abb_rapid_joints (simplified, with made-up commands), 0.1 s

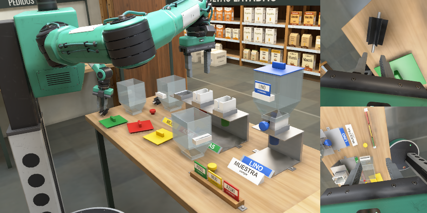R joints 105 69 -94 115 99 -96 -55, 501 -361 439, 0 0 -100, -98 -21 0, 60. L joints 66 88 -123 123 57 -59 -71, 227 479 73, -21 11 -97, 85 -47 -24, 32. Torso joints 744. Base. Camera 106 -1285 710, 25 90 -36, 95 -29 -8
T_ROB_R: MoveAbsJ [104.8,68.5,-94.2,114.8,98.8,-96.2,-55.4], v10, fine, tool0;
T_ROB_R: g_MoveTo 60.3;
T_ROB_L: MoveAbsJ [66.4,87.8,-122.6,122.6,56.9,-58.7,-71.1], v10, fine, tool0;
T_ROB_L: g_MoveTo 31.6;
Set_torso [743.7];
Set_base [0.0,0.0,0.0];

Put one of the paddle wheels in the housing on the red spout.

T_ROB_R: MoveAbsJ [104.8,68.4,-94.2,114.8,98.9,-96.3,-55.2], v10, fine, tool0;
T_ROB_L: MoveAbsJ [65.4,86.9,-123.1,121.7,55.8,-57.7,-69.6], v40, fine, tool0;
Set_base [0.1,-0.1,0.0];
